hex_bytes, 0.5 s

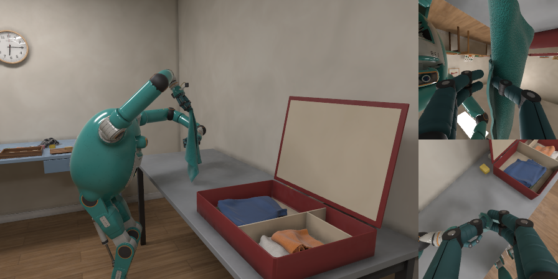R -115 154 1789, 55 81 -20, -37 2 -93, 0, tips 0 -5 142, 12 6 144, -12 6 144. L -122 383 1854, -28 24 -93, 96 -2 -29, 13, tips 0 14 143, 12 -16 145, -12 -17 145. Base. Camera 608, 0 18 98, 100 0 0

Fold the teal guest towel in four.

800800800800800800FFF8008008008008008008008008008077FD875800800800D318008118038007FF7FE8007FC7FE800800800
